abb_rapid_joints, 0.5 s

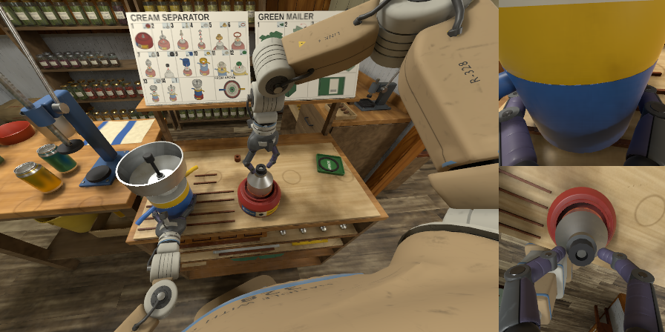R joints 121 21 -126 99 -61 24 -106, 413 -219 201, 0 0 -100, 2 -100 0, 41, tips 0 -29 146, 0 28 147. L joints 12 7 -58 78 44 -11 108, 506 90 52, 97 -16 -18, -16 -99 0, 126, tips 0 73 146, 0 -72 146. Torso joints 535. Base. Head -24 47. Camera 92 -33 605, 62 -28 -73, -41 -91 0
T_ROB_R: MoveAbsJ [121.4,20.7,-126.5,98.9,-61.4,24.2,-105.8], vmax, fine, tool0;
T_ROB_R: g_MoveTo 40.9;
T_ROB_R: Set_thumb [0.0,-29.1,146.5];
T_ROB_R: Set_index [0.0,28.3,146.7];
T_ROB_L: MoveAbsJ [11.6,7.1,-58.3,77.8,43.7,-11.0,108.4], vmax, fine, tool0;
T_ROB_L: g_MoveTo 126.1;
T_ROB_L: Set_thumb [0.0,72.8,145.8];
T_ROB_L: Set_index [0.0,-72.1,146.3];
Set_torso [535.5];
Set_base [0.0,0.0,0.0];
Set_head [-24.0,46.9];

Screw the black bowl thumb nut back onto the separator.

T_ROB_R: MoveAbsJ [121.4,20.6,-126.7,98.8,-61.2,24.3,-129.7], vmax, fine, tool0;
T_ROB_R: g_MoveTo 40.7;
T_ROB_R: Set_thumb [0.0,-28.9,146.5];
T_ROB_R: Set_index [0.0,28.8,146.7];
T_ROB_L: MoveAbsJ [11.6,7.1,-58.3,77.7,43.7,-10.9,108.4], vmax, fine, tool0;
T_ROB_L: g_MoveTo 113.5;
T_ROB_L: Set_thumb [0.0,26.7,149.8];
T_ROB_L: Set_index [0.0,-3.2,144.3];
Set_base [0.2,0.0,0.0];
